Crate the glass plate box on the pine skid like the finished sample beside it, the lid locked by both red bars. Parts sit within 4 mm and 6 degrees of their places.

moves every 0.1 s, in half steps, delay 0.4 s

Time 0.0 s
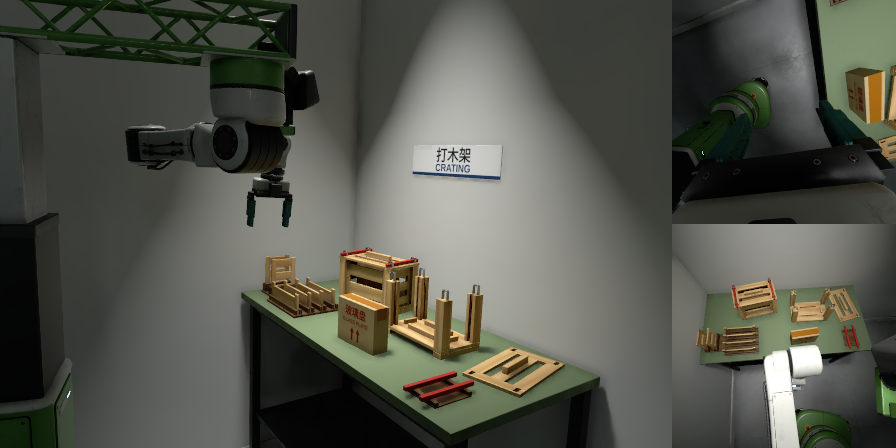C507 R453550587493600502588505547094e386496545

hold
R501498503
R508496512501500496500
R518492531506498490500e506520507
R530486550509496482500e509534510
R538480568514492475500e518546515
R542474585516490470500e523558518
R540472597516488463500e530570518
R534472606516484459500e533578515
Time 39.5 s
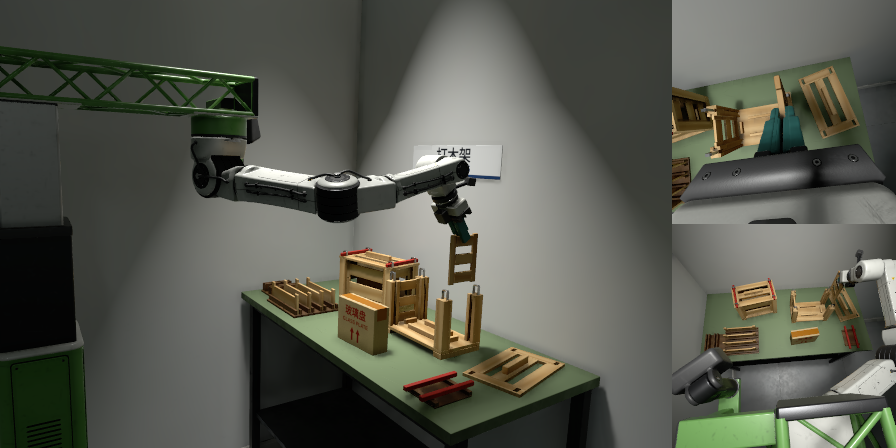C507 R592555584547583529553500415007e502522515

R500526500
R500526500
R500532500
R500550500
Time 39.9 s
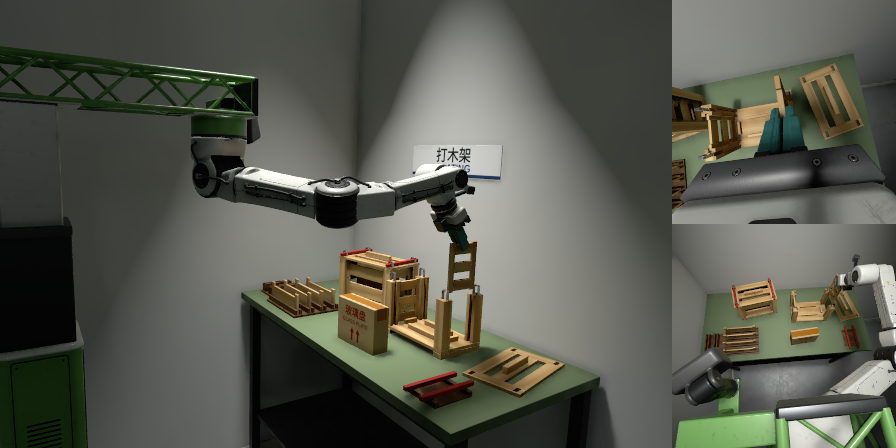C507 R592562585547583529553500415007e502526515

R500566500
R498574499
R498574499
R500576500
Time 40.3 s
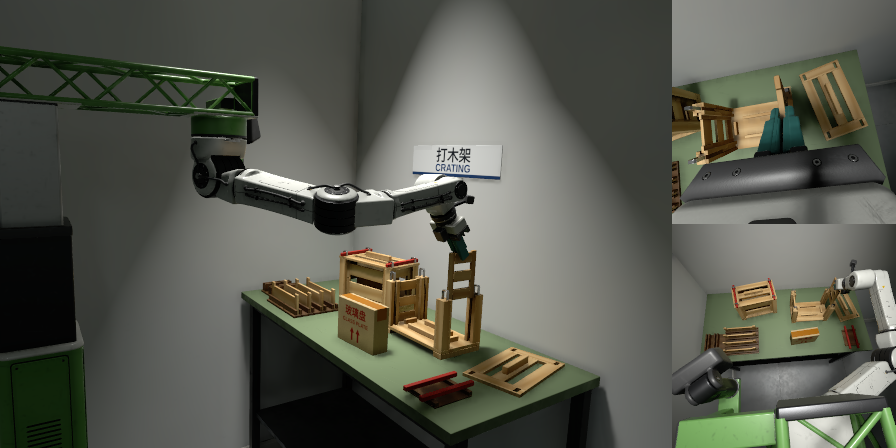C507 R592569585547583529553500415007e501529515

R501574498
R500566500
R500554500
R498540499
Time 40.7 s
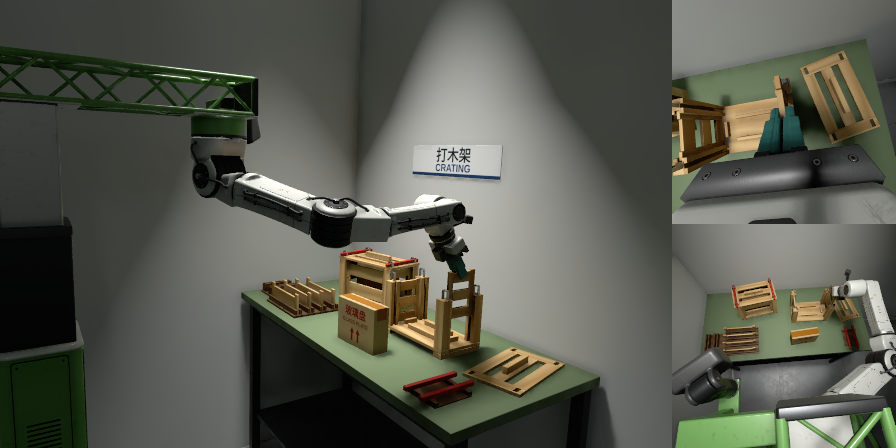C507 R592584585547583529553500415007e500537516

R498526499
R500512500
hold
hold
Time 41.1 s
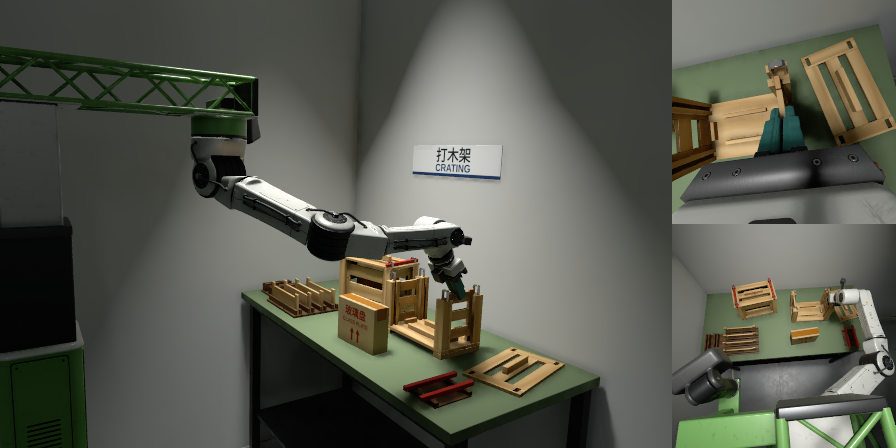C507 R592598585547583529553500415007e499544518

R500500500500500500515
hold
hold
hold
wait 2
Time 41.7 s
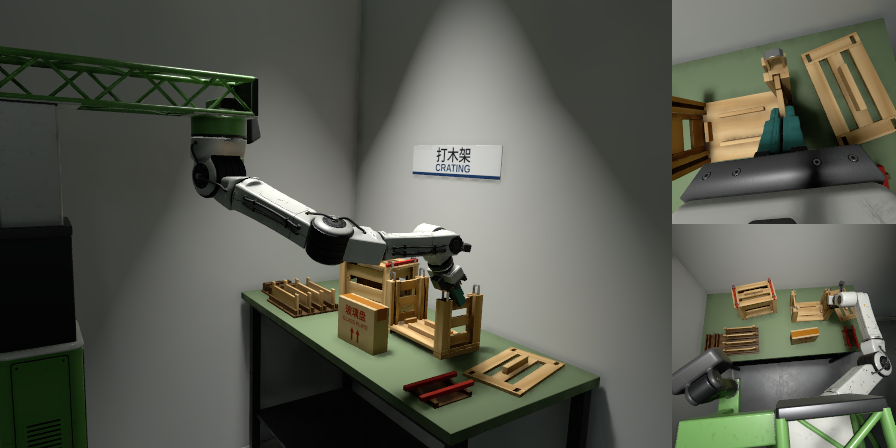C507 R592601585547583529553500415007e498546519

hold
hold
R500480500
R497458501
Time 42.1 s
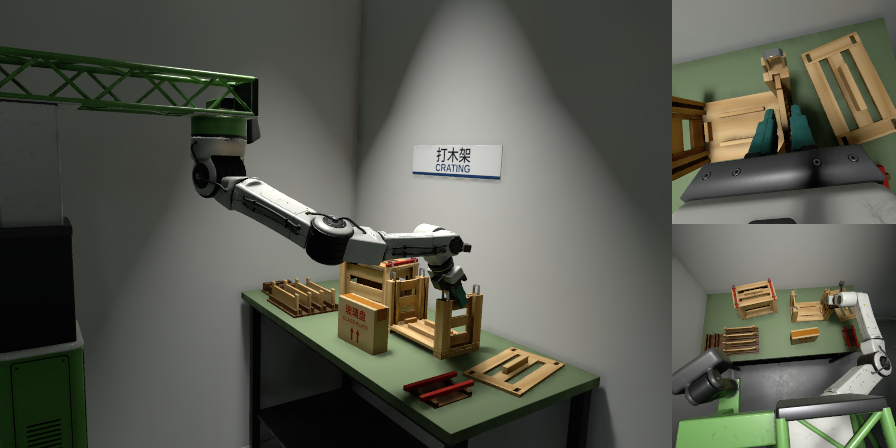C507 R592601585547583529553500415022e498546519

R492432505500496500500
R480418512499494502504
R459420529499486502500
R434436547499478502500
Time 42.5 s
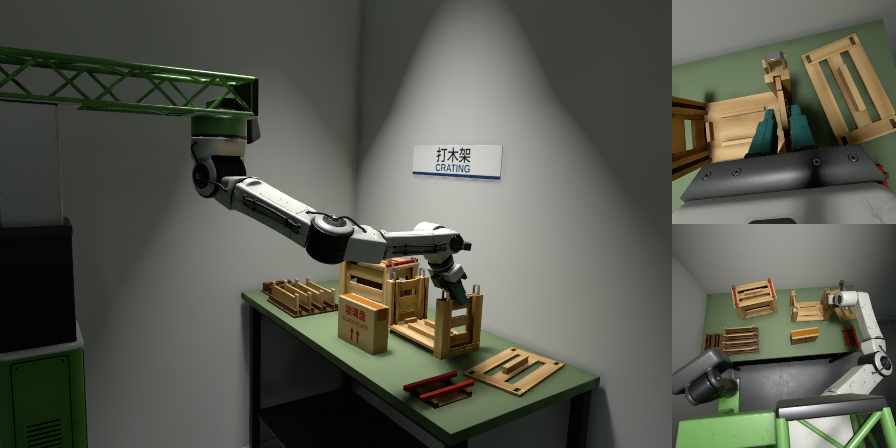C507 R592599585547583529553500415022e498546519

R417460560500474500500e493496484
R407480567500470500500
R405494568499468502500
R405498568499468502500
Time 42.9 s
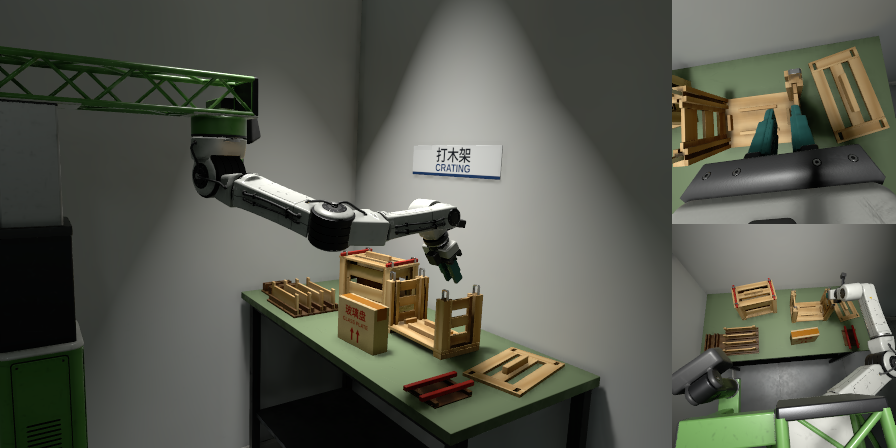C507 R586583589544584532559500419025e499538515

R402500569499468502500
R402502569499468502500
R402502569499468502500
R403504567499468502500
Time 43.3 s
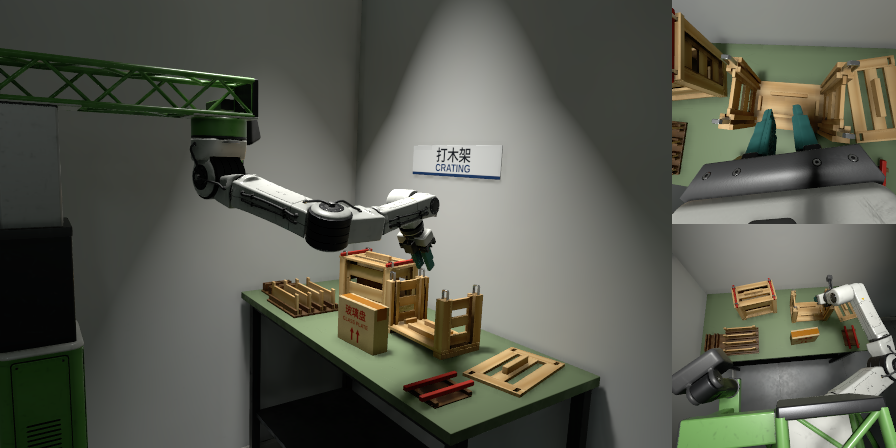C507 R567579603536584540575499434026e498538513

R403508567499468502500
R404514565499470502500
R406520566499470502500
R406524564497470501500e516522541
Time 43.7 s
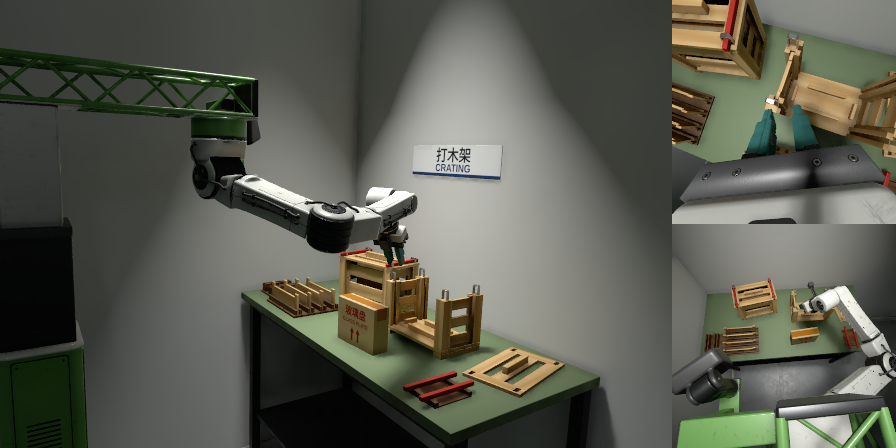C507 R547579618526584547588499453026e498539514

R406530564497470501500
R407534562500470500500
R409536563500470500500
R410536561498470499500
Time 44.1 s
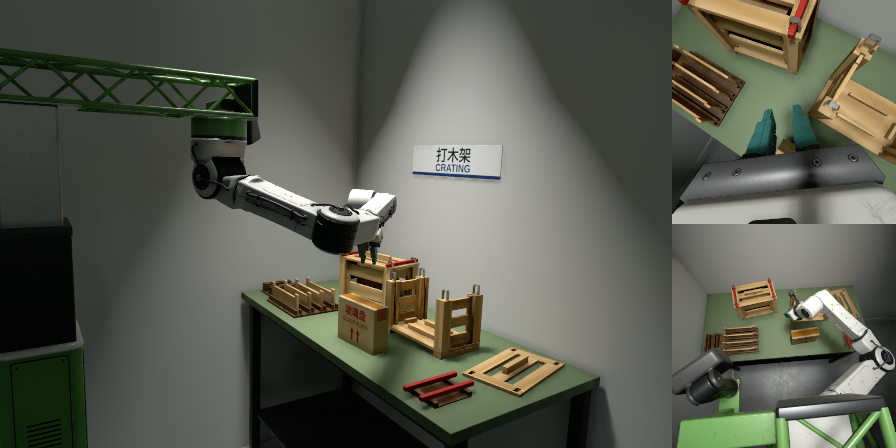C507 R526583632514585551596500473026e502541520

R408536561497470501500
R408536561499470502500
R410536561500472500500
R410536561500472500500
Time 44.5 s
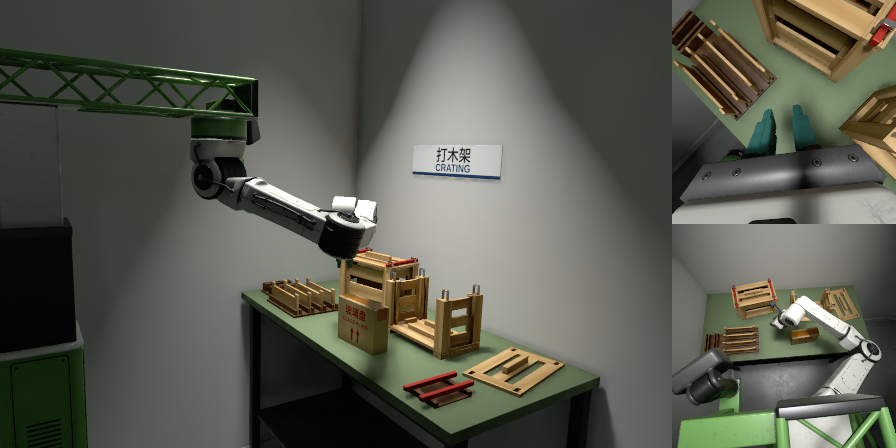C507 R507590645503586551600499495026e505546531

R408536561500470500500
R410536561498470499500
R408536561498470499500
R408534559500472500500e487526589
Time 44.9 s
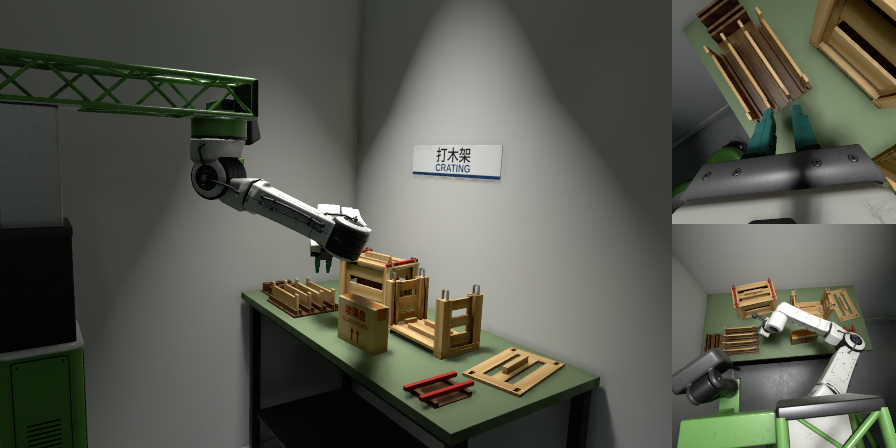C507 R488598658492586550599500516026e508550546

R414534556500472500500e482526585
R422532551500474500500
R440524539500480500500
R459514527500488500500
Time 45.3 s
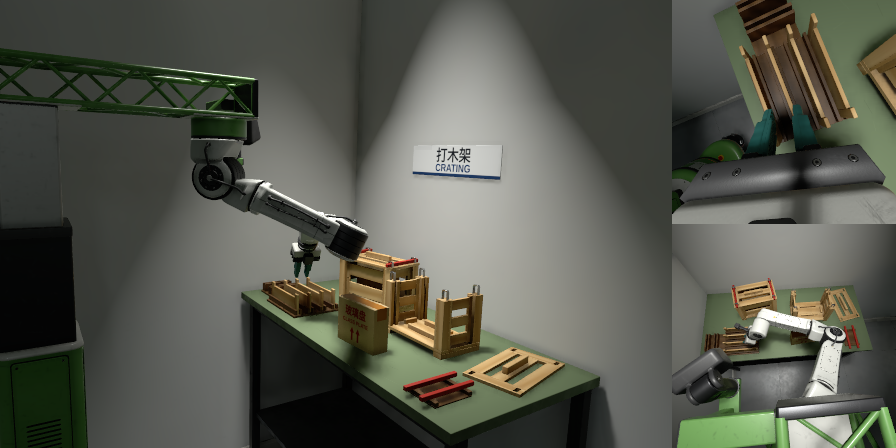C507 R468606671481587546593500538026e508554564

R480506514500494500500
hold
hold
hold
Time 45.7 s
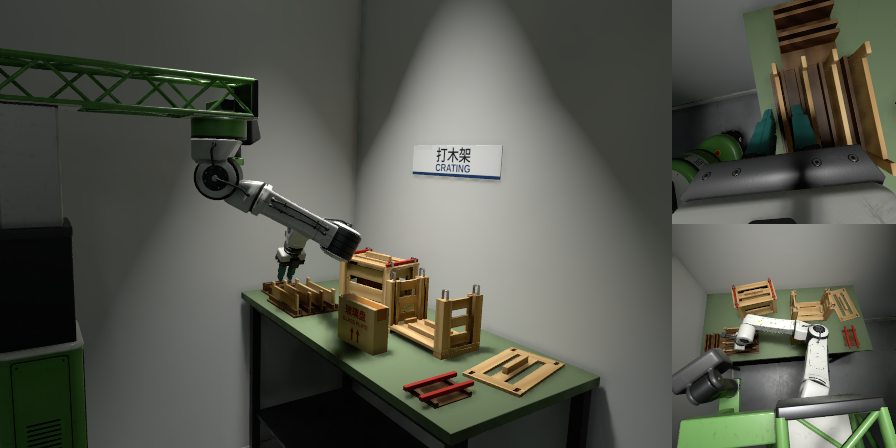C507 R454612681474587542585500552026e505558581

hold
R499516504
R496536509
R494550510
R492552510
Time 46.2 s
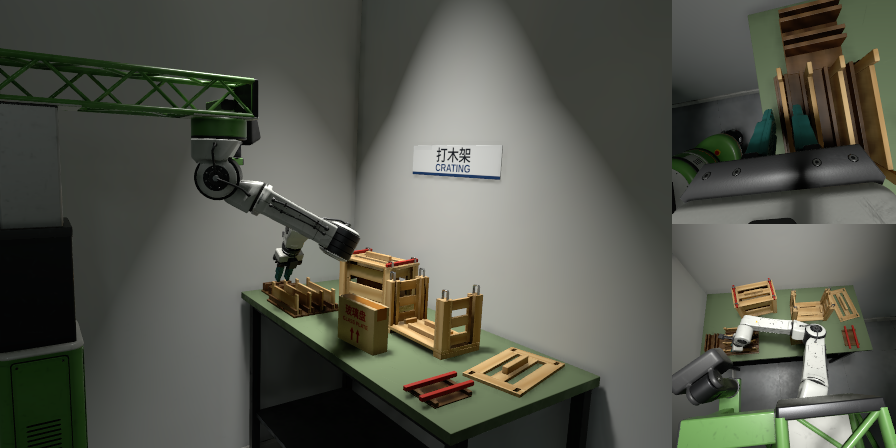C507 R452613682473587542584500554026e504558583

R493544508
R495532509
R499516504
R499506502
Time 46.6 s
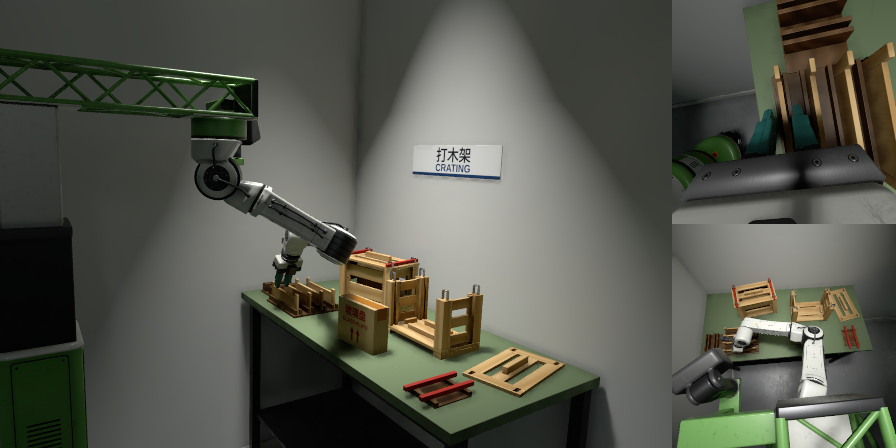C507 R451620684473587541584500554026e502561585

hold
R500498500500500500474
hold
hold
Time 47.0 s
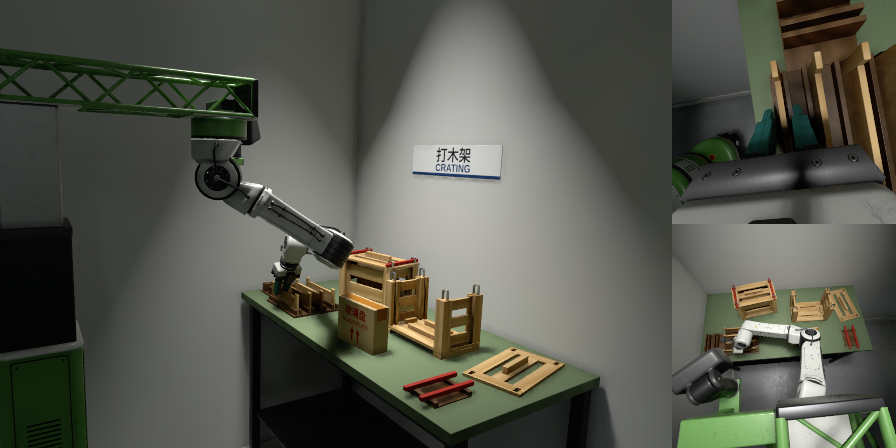C507 R450626685473587542584500554026e500565586

hold
hold
hold
R498498499
R498488499
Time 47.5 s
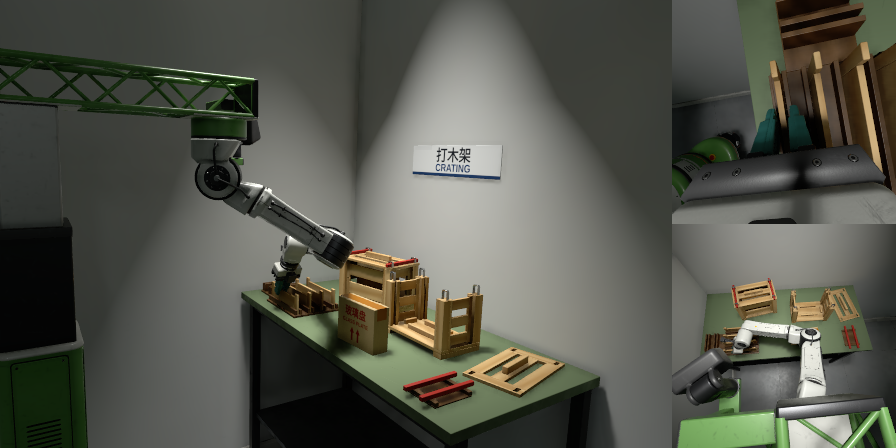C507 R451626685473587542584500554014e500565586

R500474500
R500458500
R500450500
R500454500
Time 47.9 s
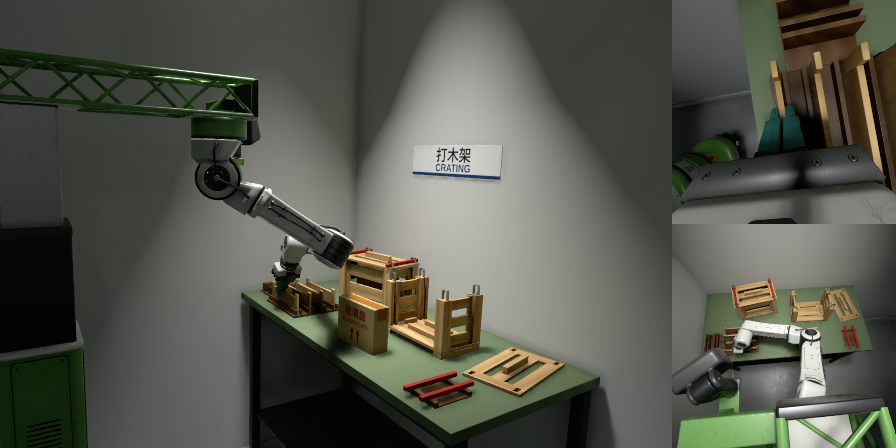C507 R450626685473587542584500554007e500565586

R500468500
R498484499
hold
R500498500
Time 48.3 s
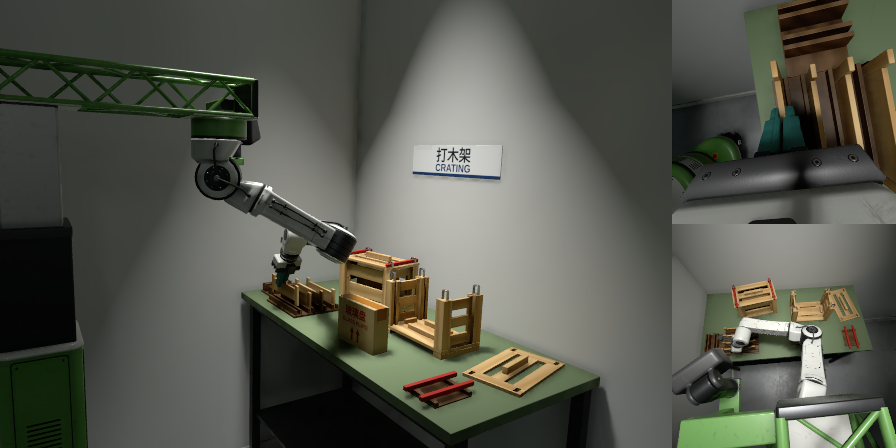C507 R451617685474587542584500554007e502561586

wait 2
R510488495
R523474492
R537456487
R548442482
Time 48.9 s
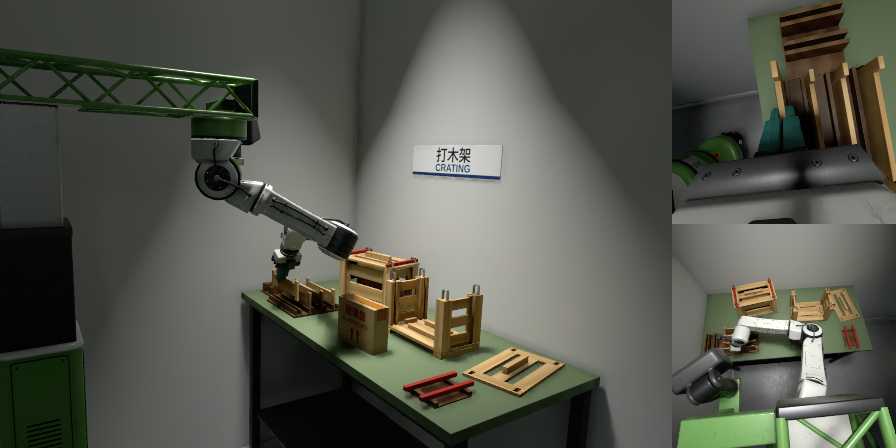C507 R450614685473587542584500554007e503559587

R558432478e523470462
R563428475
R563426475
R563424475
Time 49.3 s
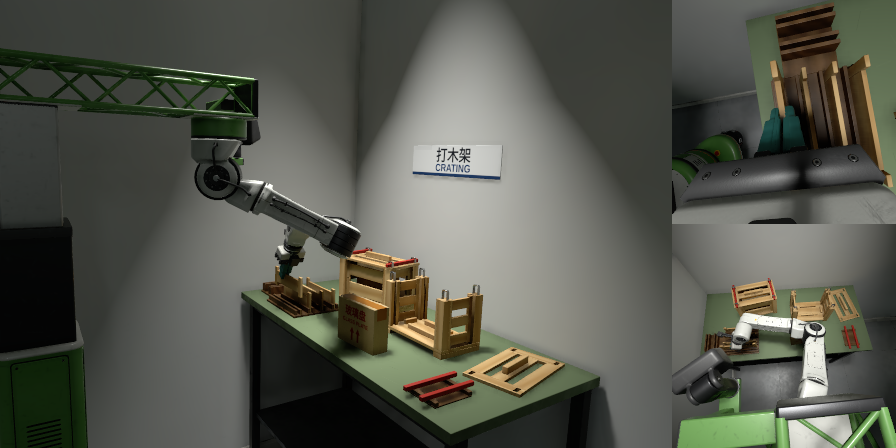C507 R455609684473587542584500554007e505556584

R564426478
R564426478
R558432478
R553438480
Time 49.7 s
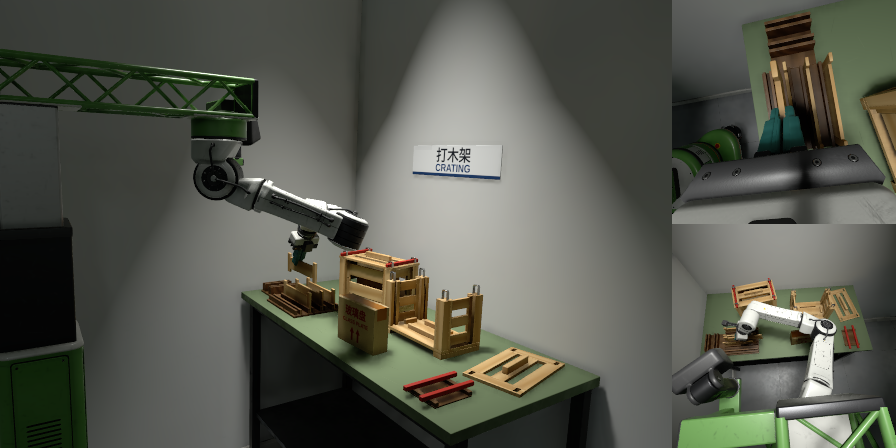C507 R468594679473587542584500554007e510548576

R540454486
R527470491
R512484496
hold
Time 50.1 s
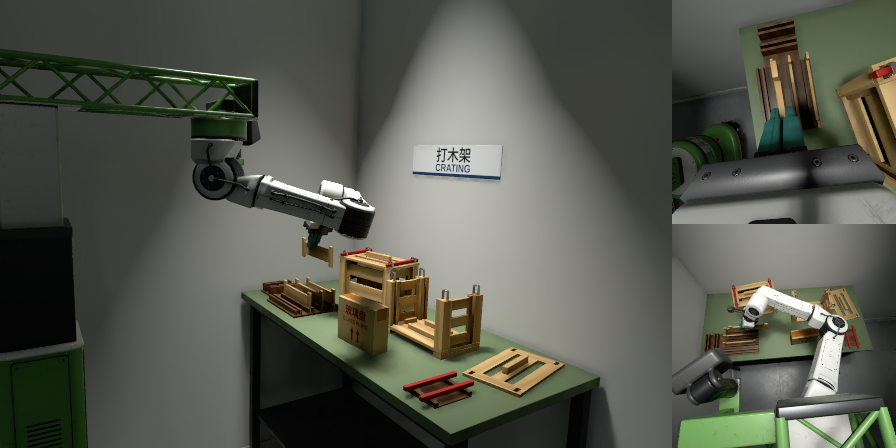C507 R481579674473587542584500554007e514540569

hold
hold
hold
hold
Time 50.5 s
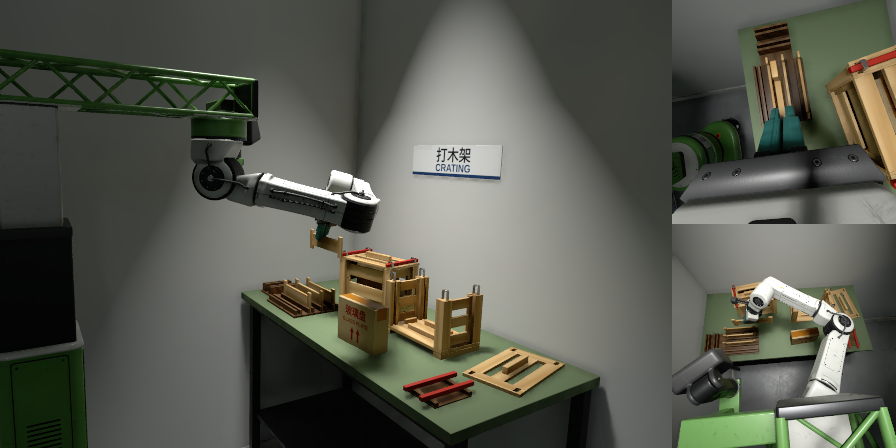C507 R487572672473587542584500554007e515536567

R501500498
hold
hold
R498500499
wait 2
B501498500
B505493500
B510485500
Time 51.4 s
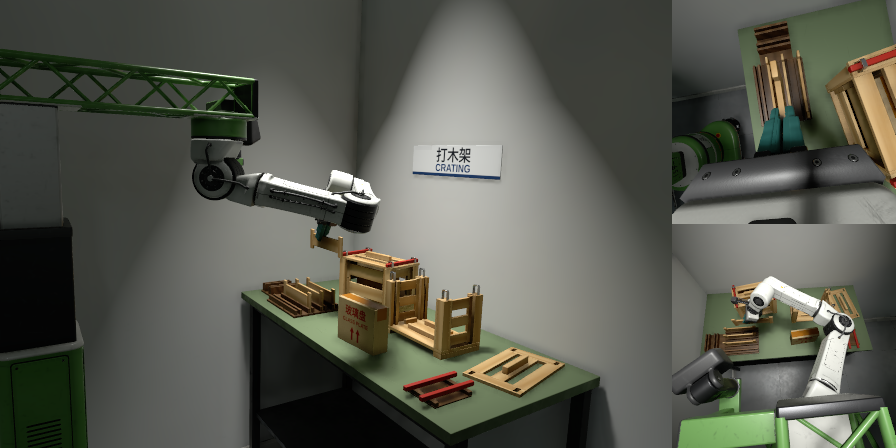C507 R487572671473587542584500554007e515536567

B514477500
B518470500
B523464500
B527458500
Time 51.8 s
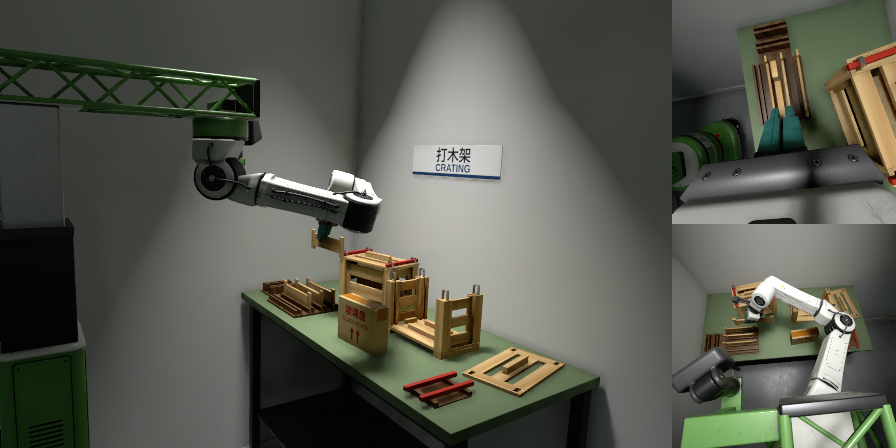C507 R489572670473587542584500554007e516536566

B530453499
B533448499
B535445500
B536444500
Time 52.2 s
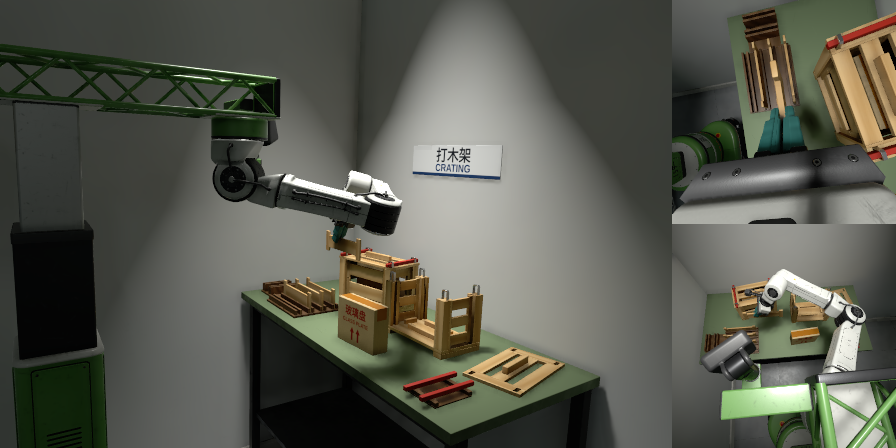C507 R505572663473587542584500554007e530536559

B536443500
B535443500
B535444499
B534447499
